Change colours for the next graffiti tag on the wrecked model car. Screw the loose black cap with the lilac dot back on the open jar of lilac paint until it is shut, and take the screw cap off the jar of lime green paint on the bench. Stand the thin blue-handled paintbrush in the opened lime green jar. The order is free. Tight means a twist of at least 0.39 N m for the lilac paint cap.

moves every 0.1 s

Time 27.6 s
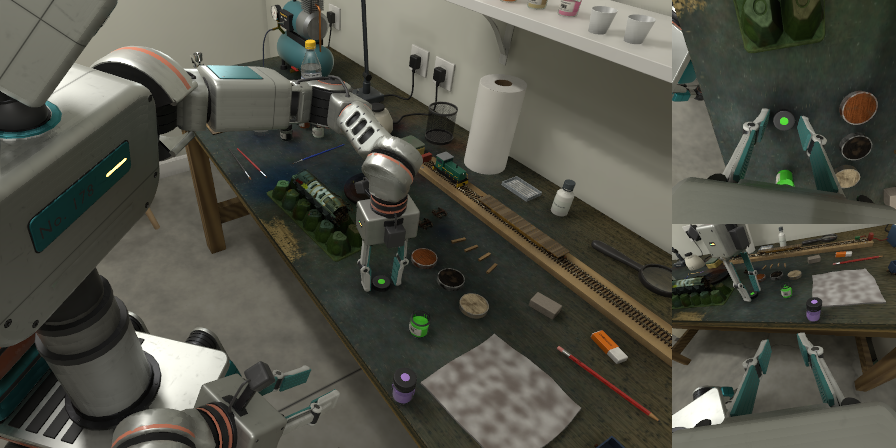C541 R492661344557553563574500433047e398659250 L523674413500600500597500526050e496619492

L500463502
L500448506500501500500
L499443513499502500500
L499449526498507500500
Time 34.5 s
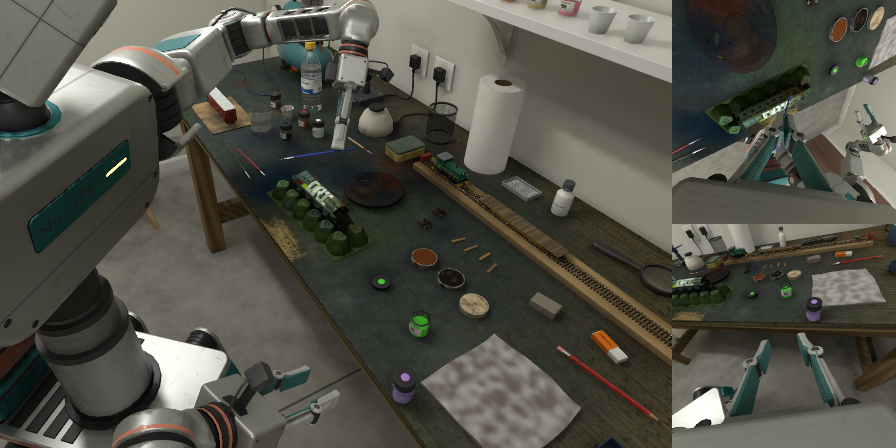C541 R492661344557553563574500433047e398659250 L503637478485583446511447416002e436602547

L527486439489507485500
L526484439489507483500
L526482439490506482500
L527481440490506481500
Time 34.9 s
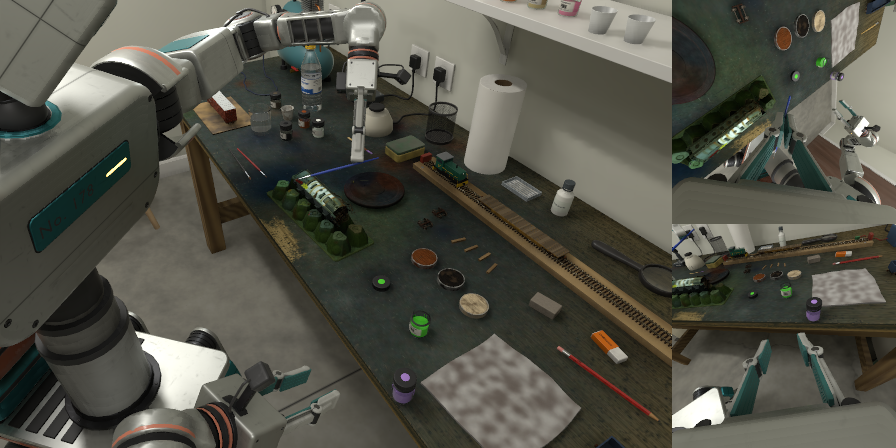C541 R492661344557553563574500433047e398659250 L512631456497578438492438422002e446601544

L527480441491506480500
L528479442492505479500
L528478444494505478500
L528477447495504477500e526493485
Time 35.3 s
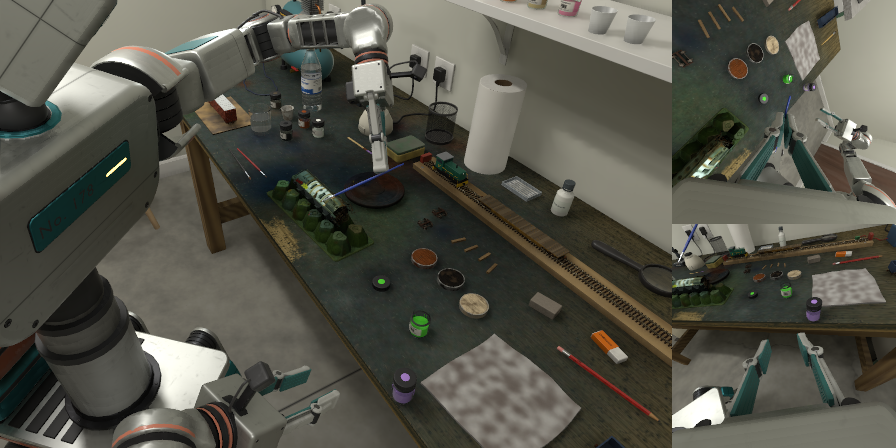C541 R492661344557553563574500433047e398659250 L522624436511572432470437428002e456600539

L527477449496504477500e526494484
L526478451497504476500e526493482
L524479451499503477500
L523480451500503477500
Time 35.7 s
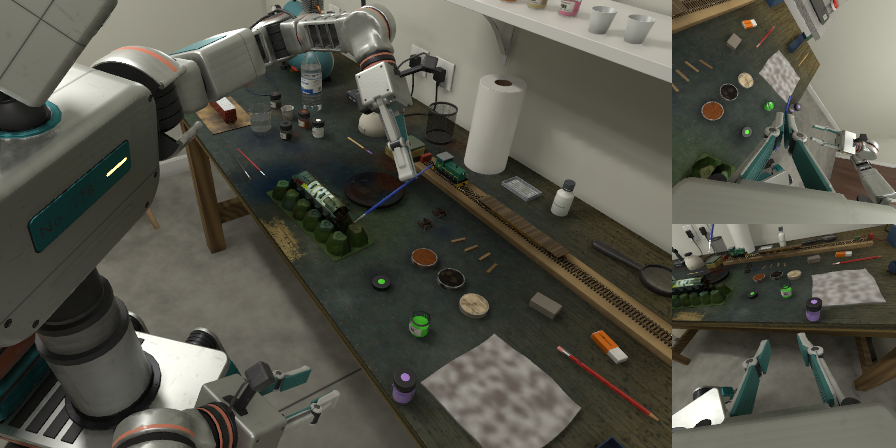C541 R492661344557553563574500433047e398659250 L531616419527566430450447431002e466598532

L520481451502502476500
L519483451503502476500
L518485450504501477500
L517487450505501477500
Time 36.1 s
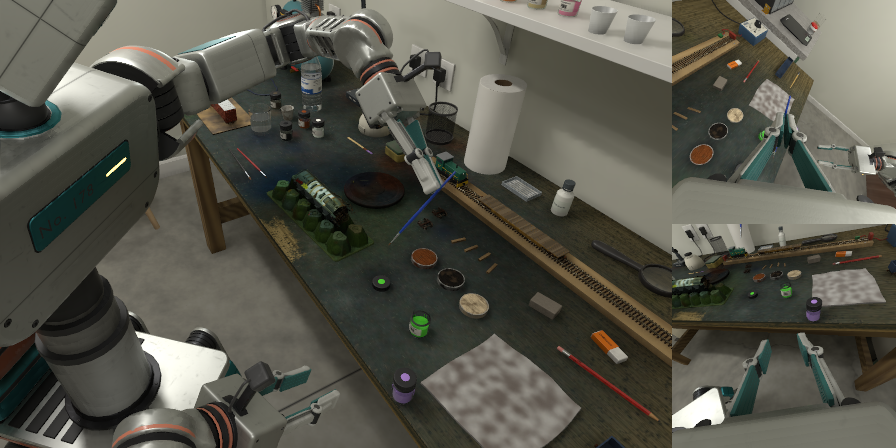C541 R492661344557553563574500433047e398659250 L538610401543559432436467431002e477595522

L515494450506500477500
L513501450508500478500
L509515455508499480500e526494462
L503532465508499482500e520503470
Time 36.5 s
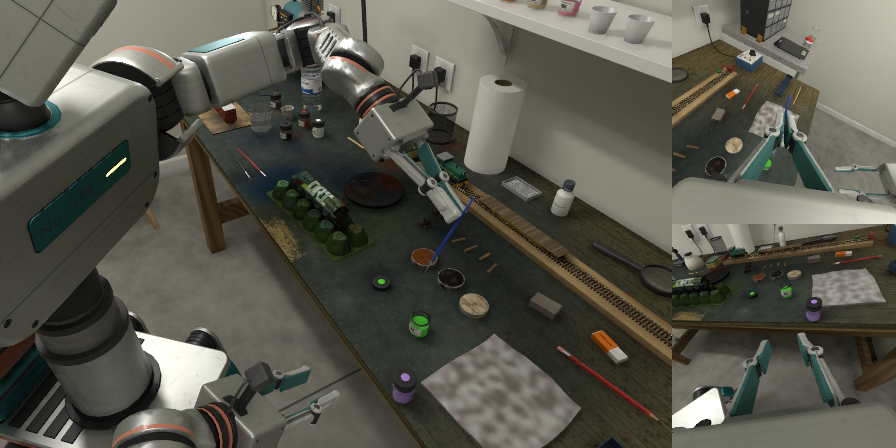C541 R492661344557553563574500433047e398659250 L543612385557553437430491429002e488592509

L497542479505499487500e512513483
L494543492503500493500
L495532500
L497518502
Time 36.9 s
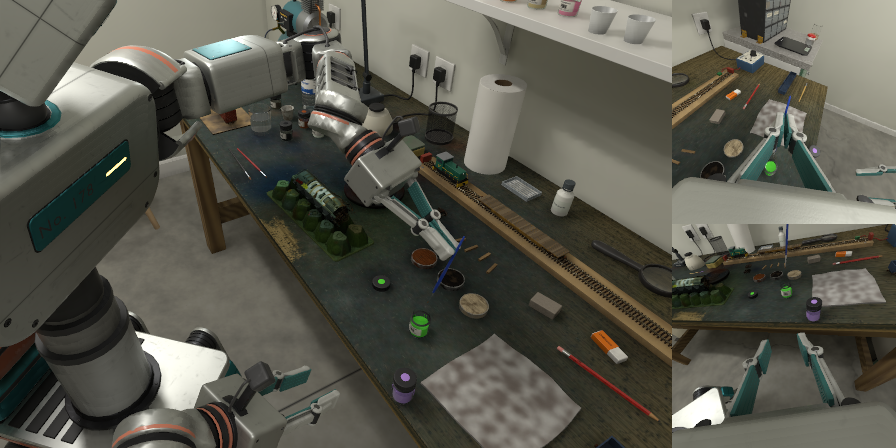C541 R492661344557553563574500433047e398659250 L541626381562550440430500428002e491597505

L499507501
hold
hold
hold
hold
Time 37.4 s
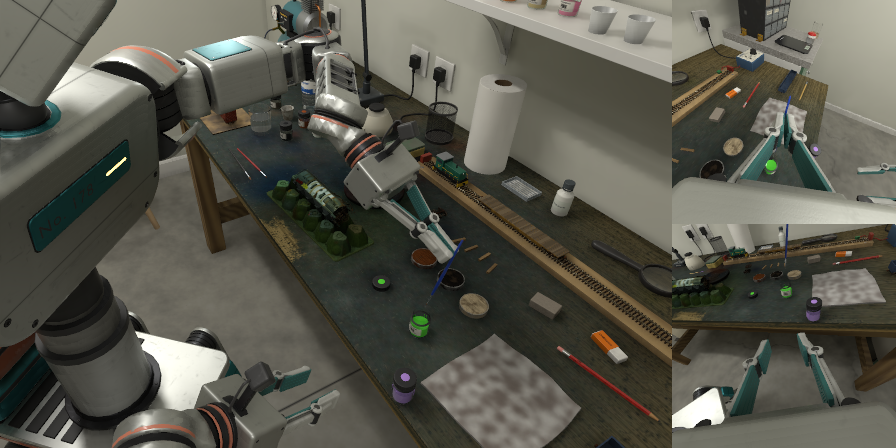C541 R492661344557553563574500433047e398659250 L541627382562550440430500428002e491598505

L499508501
L497517502
L496524504
L496525504
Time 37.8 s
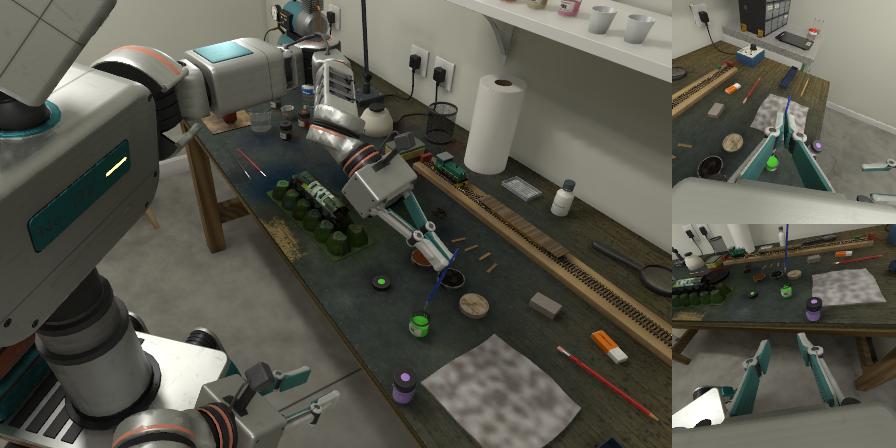C541 R492661344557553563574500433047e398659250 L540632383562550440430500428002e490601506

L496525504
L496525503e498512504
L497523503e498511504
L497520503e498510503
